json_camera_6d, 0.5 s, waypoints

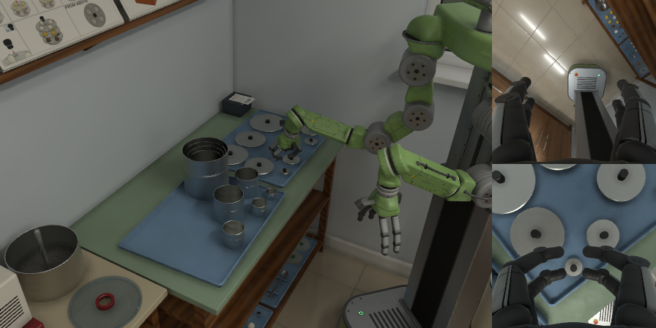R 155 -36 2018, -16 56 81, 92 -21 33, 24, tips 19 -20 131, 18 20 130, -18 20 130, -18 -20 131. L 385 200 1402, -1 83 56, -27 -54 80, 126, tips 18 74 147, 18 -74 147, -18 -74 147, -18 74 147. Base. Camera 1177, 1 -83 -56
{"right": {"position": [0.155, -0.036, 2.018], "rotation": [-0.355, -0.798, 0.486, 0.921, -0.210, 0.328], "gripper": 0.024, "thumb": [0.019, -0.020, 0.131], "index": [0.018, 0.020, 0.130], "middle": [-0.018, 0.020, 0.130], "ring": [-0.018, -0.020, 0.131]}, "left": {"position": [0.385, 0.200, 1.402], "rotation": [-0.964, 0.144, -0.224, -0.266, -0.543, 0.796], "gripper": 0.126, "thumb": [0.018, 0.074, 0.147], "index": [0.018, -0.074, 0.147], "middle": [-0.018, -0.074, 0.147], "ring": [-0.018, 0.074, 0.147]}, "base": [0.000, 0.000, 0.000]}

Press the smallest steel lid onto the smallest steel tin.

{"right": {"position": [0.157, 0.005, 2.037], "rotation": [-0.360, -0.807, 0.469, 0.917, -0.213, 0.338], "gripper": 0.025, "thumb": [0.019, -0.021, 0.131], "index": [0.018, 0.020, 0.130], "middle": [-0.018, 0.020, 0.130], "ring": [-0.018, -0.020, 0.130]}, "left": {"position": [0.385, 0.200, 1.403], "rotation": [-0.964, 0.145, -0.224, -0.267, -0.543, 0.796], "gripper": 0.126, "thumb": [0.018, 0.074, 0.147], "index": [0.018, -0.074, 0.147], "middle": [-0.018, -0.074, 0.147], "ring": [-0.018, 0.074, 0.147]}, "base": [0.000, 0.000, 0.000]}
